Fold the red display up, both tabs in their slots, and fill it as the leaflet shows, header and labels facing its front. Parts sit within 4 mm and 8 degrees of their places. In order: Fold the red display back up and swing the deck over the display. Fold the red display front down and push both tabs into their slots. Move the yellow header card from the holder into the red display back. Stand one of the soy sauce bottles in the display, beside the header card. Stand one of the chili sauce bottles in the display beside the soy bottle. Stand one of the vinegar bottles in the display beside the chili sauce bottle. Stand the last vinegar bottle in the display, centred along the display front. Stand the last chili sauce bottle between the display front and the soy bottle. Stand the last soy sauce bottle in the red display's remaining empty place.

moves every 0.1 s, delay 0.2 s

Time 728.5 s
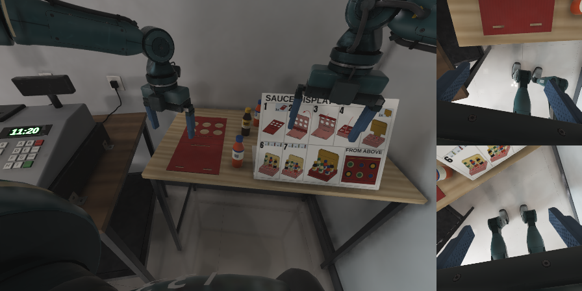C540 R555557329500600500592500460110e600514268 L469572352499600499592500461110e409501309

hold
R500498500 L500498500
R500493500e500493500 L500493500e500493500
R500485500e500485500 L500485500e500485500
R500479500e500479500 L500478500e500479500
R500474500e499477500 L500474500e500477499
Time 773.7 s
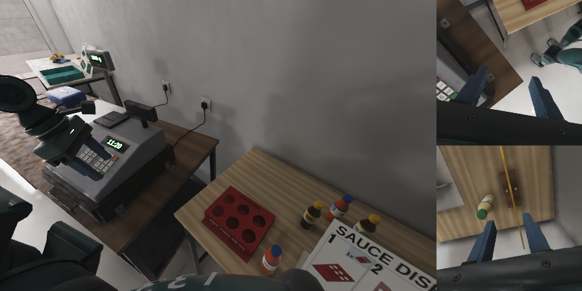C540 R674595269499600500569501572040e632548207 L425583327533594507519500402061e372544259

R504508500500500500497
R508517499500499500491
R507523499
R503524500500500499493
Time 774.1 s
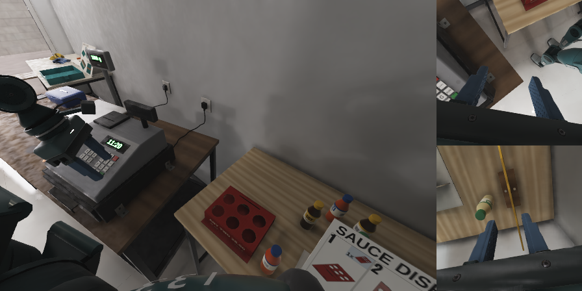C540 R675598269500600500569500572033e632549207 L425583327533594507519500402061e372544259

R500524500
R499522500
R500514500
hold
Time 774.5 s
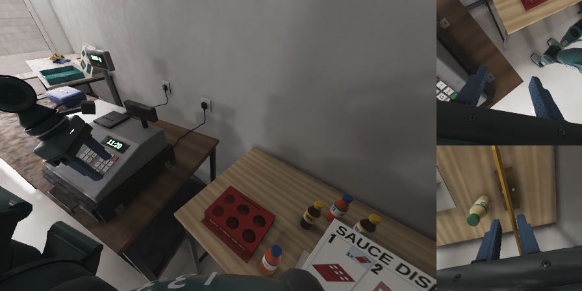C540 R676606269500600500569500572024e632551208 L425583327533594507519500402061e372544259

hold
R500499501500500500476
hold
hold
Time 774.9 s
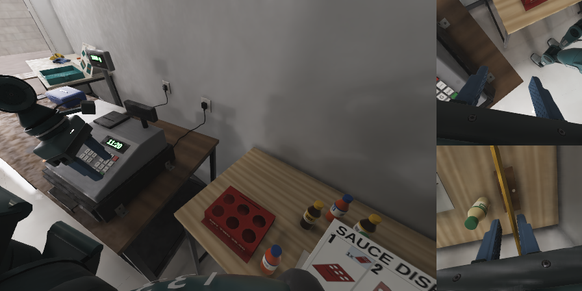C540 R676610269500600500569500572024e632552208 L425583327533594507519500402061e372544259

hold
hold
hold
hold
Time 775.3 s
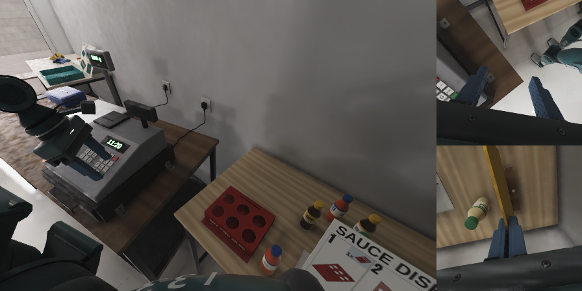C540 R676610269500600499569500572002e632552208 L425583327533594507519500402061e372544259

hold
R500489500
R500477500
R500466500501500500500
R500462501
R500457501
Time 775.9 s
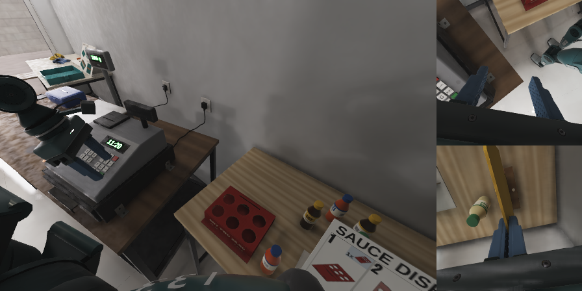C540 R676605269500600499569500572002e632551208 L425583327533594507519500402061e372544259

R495456503e501487504
R477463506
R457474510499499500500
R443487512
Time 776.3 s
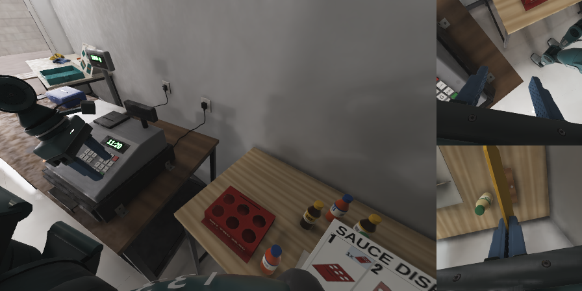C540 R675588270500600500569500572002e632547209 L425583327533594507519500402061e372544259

R436497513500499501500
R433501513
R433502513
R433502514
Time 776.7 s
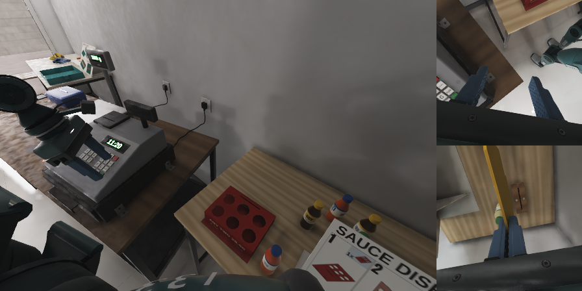C540 R654580275501600500568499573002e632545205 L425583327533594507519500402061e372544259

R432502514500499501500e501502515
R433501515
R434501516500499501500
R435501520
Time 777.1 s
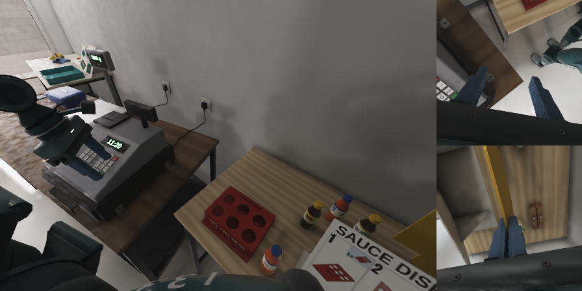C540 R630581280501600500568499573002e632547208 L425583327533594507519500402061e372544259

R436501524500499502500e495495546
R439501530e491487552
R443500535500499501500e487484555
R445500539e480489559
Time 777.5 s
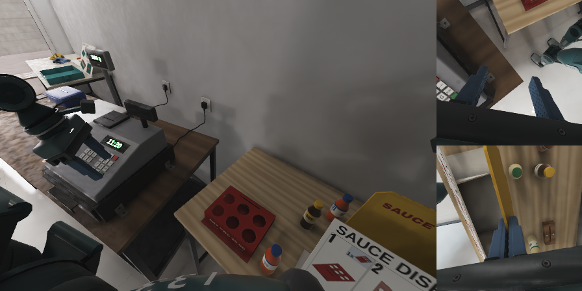C540 R599581289500600500567500575002e631548224 L425583327533594507519500402061e372544259

R448500542e473493560
R448500543500499500500e469488556 Le500500500
R449500543e465487552
R449499544e460488548 Le500499500
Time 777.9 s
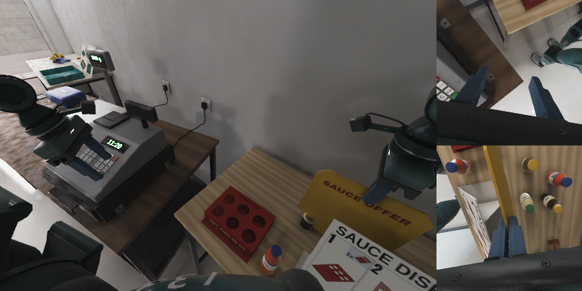C540 R575581305500600500566500575002e623543248 L425583327533594507519500402061e372544259

R449501544501499501500
R449500544
R449499544
R451502543501499500500
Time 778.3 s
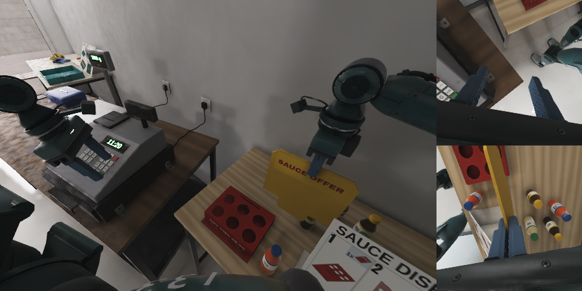C540 R556581320501600499565500576002e606538270 L425584327533594507519500402061e372544259

R454507540
R467520529
R483532517e478512508
R495536508
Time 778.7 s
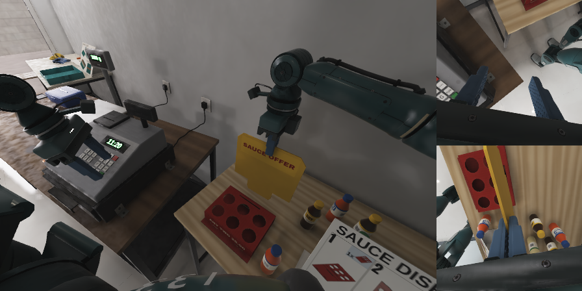C540 R533582340500600499564500577002e582537284 L425583327533594507519500402061e372544259

R500533503
R501521500
hold
R500500500
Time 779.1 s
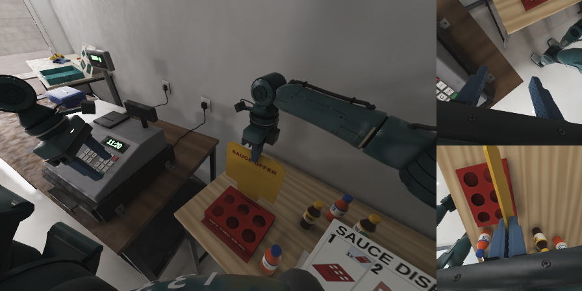C540 R528594344500600500564500577002e576543286 L425583327533594507519500402061e372544259

hold
R500500499
R503501496499501500500
R505502493
R506503492499502499500
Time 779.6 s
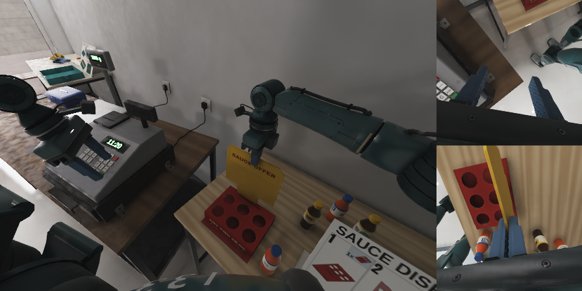C540 R528597344500600500564500577002e577545286 L425583327533594507519500402061e372544259

R505503492499502499500
R503502495
R501500498500501500500
R500500500
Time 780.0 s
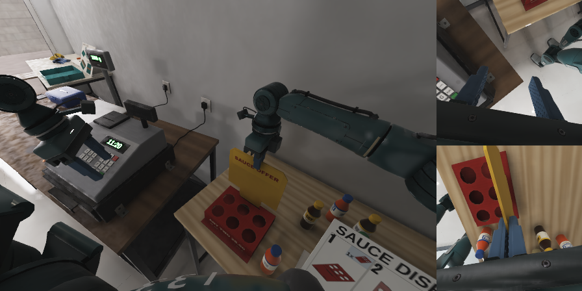C540 R530598341501600499566500575002e580545285 L425583327533594507519500402061e372544259

hold
hold
R499501501
R499503502
R500504501
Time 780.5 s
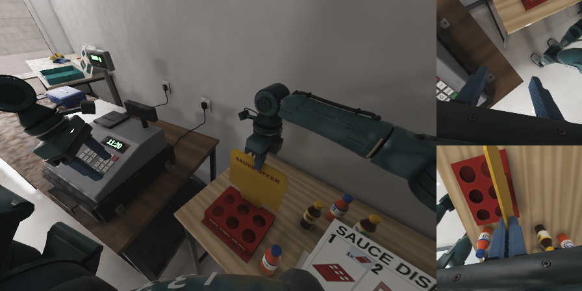C540 R530599341501600499567500575002e580545285 L425583327533594507519500402061e372544259

R500505500
hold
R500501500
hold
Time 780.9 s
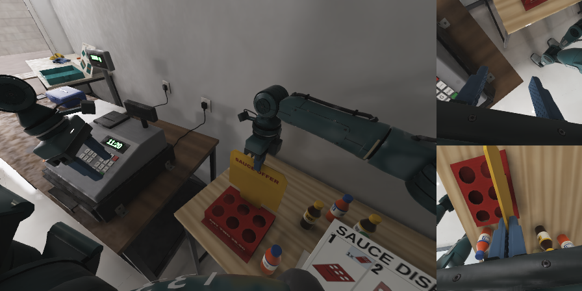C540 R530600341501600499566500575002e580546285 L425583327533594507519500402061e372544259

hold
R501508500
R501517500
R500522500
R500519500
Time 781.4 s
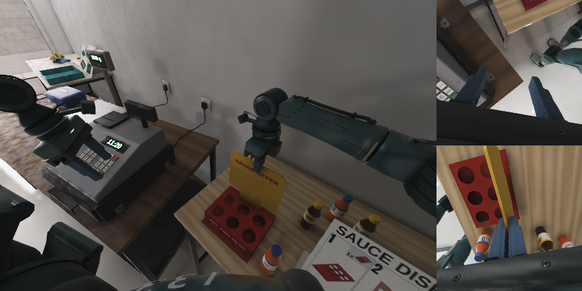C540 R530603341501600499566500575002e580547285 L425583327533594507519500402061e372544259

R500514500
R500509500
R500505500
hold
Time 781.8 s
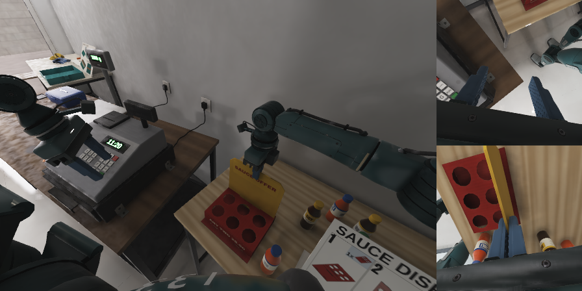C540 R530610341501600499567500575002e579551285 L425583327533594507519500402061e372544259

hold
hold
R501501501499500500500
R501500501498500501500
R502500502498500501500
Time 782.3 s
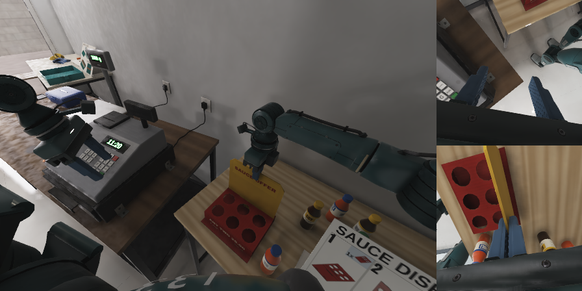C540 R530610341501600499566500575002e580552285 L425583327533594507519500402061e372544259

R502499502498500501500
hold
hold
R500500500
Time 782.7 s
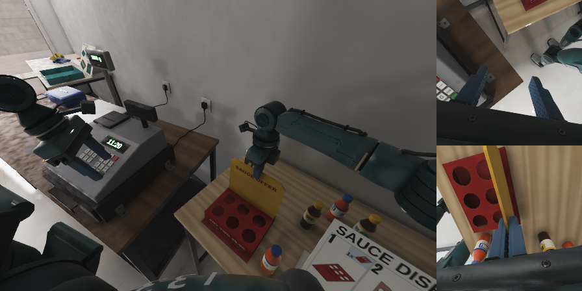C540 R531610342499600496567504575002e579552285 L425583327533594507519500402061e372544259

hold
R500500500500500500538
hold
hold
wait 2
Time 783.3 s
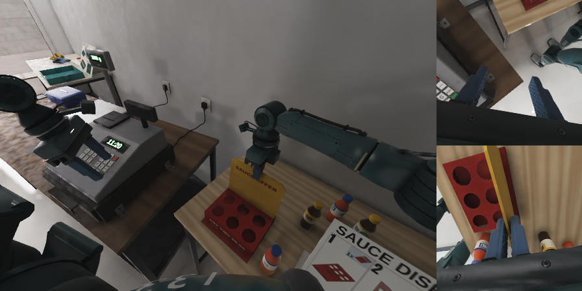C540 R531610342499600496567504575007e579552285 L425583327533594507519500402061e372544259

hold
hold
hold
hold
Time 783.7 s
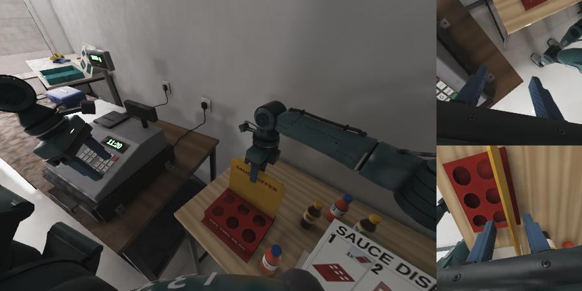C540 R531610342499600496567504575040e579552285 L425583327533594507519500402061e372544259

hold
R500500500500500500484
hold
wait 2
R500500500500500500476
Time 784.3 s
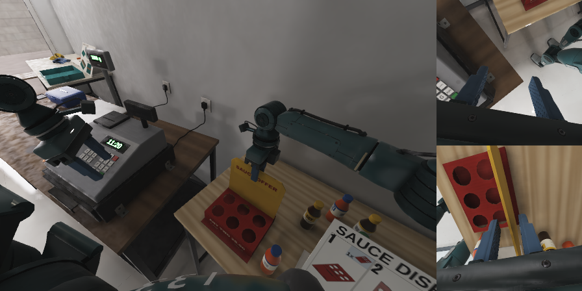C540 R531610342499600496567504575024e579552285 L425583327533594507519500402061e372544259

hold
hold
hold
hold
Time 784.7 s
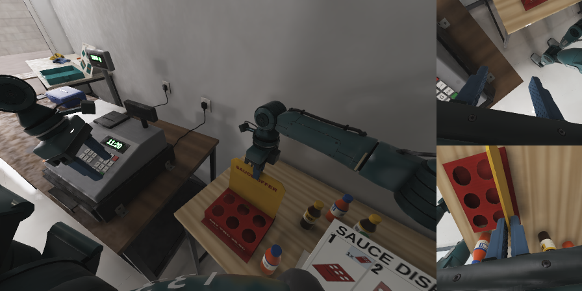C540 R531610342499600496567504575007e579552285 L425583327533594507519500402061e372544259

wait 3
R499500498501500499500
R497500497502500498500e503494499
R497500496503500498500e503495500
R497500497503500498500
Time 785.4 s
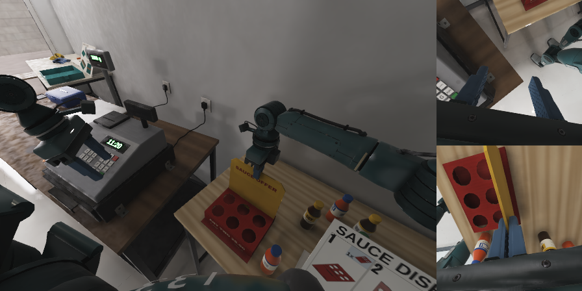C540 R531610341499600497566503575002e579552285 L425583327533594507519500402061e372544259

R498500497502500498500
R498501498
R499501499501500499500
hold
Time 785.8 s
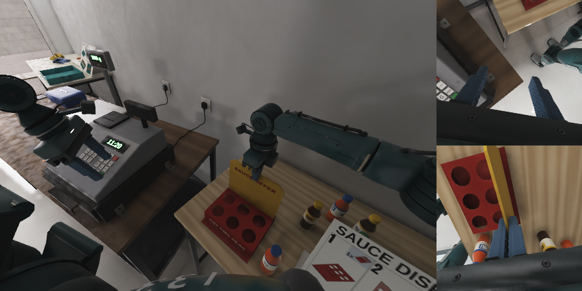C540 R530610340503600501567498575002e580551285 L425583327533594507519500402061e372544259

hold
hold
R500500500500500500538
hold
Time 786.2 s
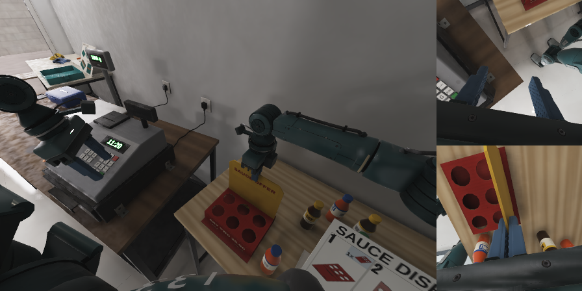C540 R529610340504600501567497575002e580550285 L425583327533594507519500402061e372544259

hold
hold
hold
hold
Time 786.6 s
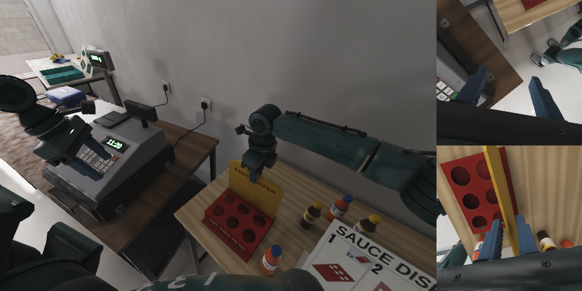C540 R529610340504600501567497575021e580550285 L425583327533594507519500402061e372544259

hold
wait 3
R499485500499500501500
R499469499498500502511
R500463499499501502500
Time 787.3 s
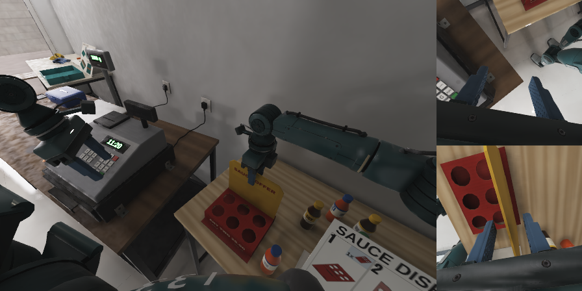C540 R529610340503600501567497575040e580550285 L425583327533594507519500402061e372544259

R503468498499504501500
R514480495501515502500
R526493492504528502500
R534500491505536502500e536501483
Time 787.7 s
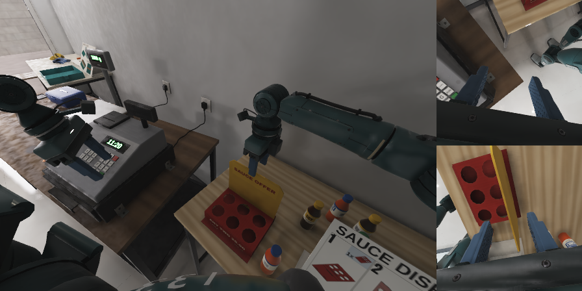C540 R530597339501600500568499573051e581545285 L425583327533594507519500402061e372544259

R535500490505538502500e536500481 Le501502501
R536500490505538502500e534502479
R537501490505539502500e531502479
R537500490505539501500
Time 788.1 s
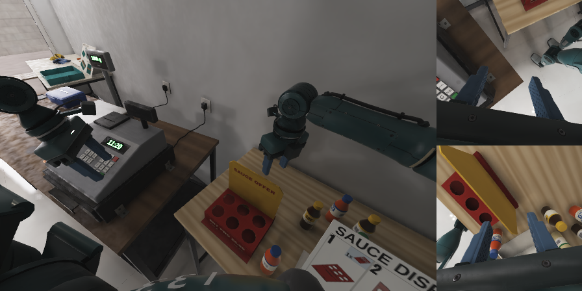C540 R542595336500600506594498534051e595545278 L425584327533594507519500402061e372544259

R537500489505539499500
R537499489505538499500
R538501489505538498500
R539504489505539498500
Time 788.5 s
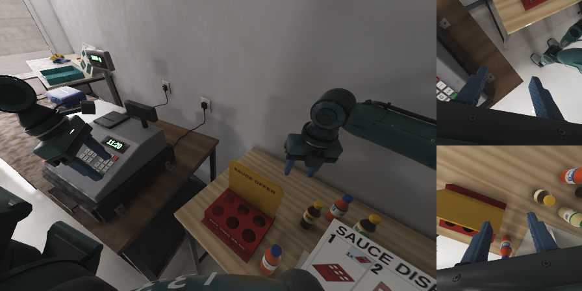C540 R558595332505599513598498478051e607545269 L425583327533594507519500402061e372544259

R536510489505538497500
R529529492504529498500e509511488
R519548495503519499500e505518491
R510552497501510499500
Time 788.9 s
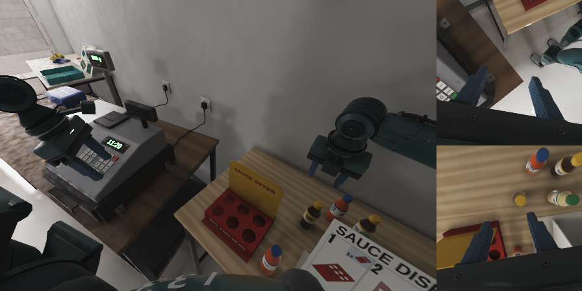C540 R574597327516598515571499430051e614547261 L425583327533594507519500402061e372544259

R503543499
R499524500
R499508500
hold
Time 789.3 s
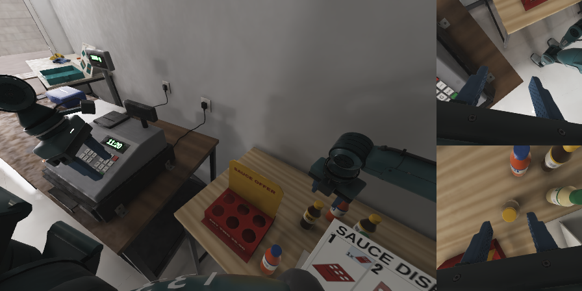C540 R579616325520597514557500418051e615555259 L425583327533594507519500402061e372544259

hold
R501511501500499500500
R502521501500498500495
R503525502
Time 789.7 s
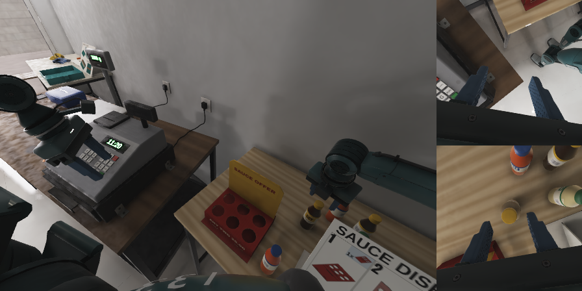C540 R579618326520597514557500418051e615556259 L425583327533594507519500402061e372544259

R504521503
R503513502
hold
hold
